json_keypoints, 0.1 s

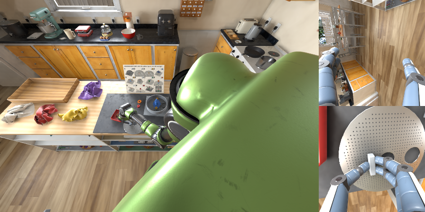R 537 -235 33, -16 -13 -98, -75 -63 21, 6, tips 0 -11 144, 12 12 146, -12 12 146. L 408 408 266, 71 41 -57, -49 -28 -82, 126, tips 0 75 145, 12 -74 147, -12 -74 147. Base. Head -54 56. Camera 75 -58 922, 33 -45 -83, -81 -59 0
{"right": {"points": [556.3, -219.0, 150.6, 547.2, -226.8, 30.5, 527.6, -243.2, 35.9], "thumb": [0.0, -10.9, 144.3], "index": [11.5, 12.5, 146.3], "middle": [-11.5, 12.1, 146.0]}, "left": {"points": [322.8, 358.9, 334.7, 372.1, 387.6, 206.3, 444.2, 429.1, 326.4], "thumb": [0.0, 75.2, 145.4], "index": [11.5, -74.1, 146.5], "middle": [-11.5, -74.1, 146.5]}, "base": [0.0, 0.0, 0.000], "head": [-0.938, 0.974]}

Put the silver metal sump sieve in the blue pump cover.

{"right": {"points": [556.5, -219.5, 158.9, 545.0, -229.3, 39.4, 530.0, -241.8, 43.5], "thumb": [0.0, 9.1, 134.3], "index": [11.5, -5.7, 138.1], "middle": [-11.5, -4.8, 138.2]}, "left": {"points": [322.9, 359.1, 334.5, 372.1, 387.9, 206.1, 444.3, 429.3, 326.2]}, "base": [0.1, 0.1, 0.000]}
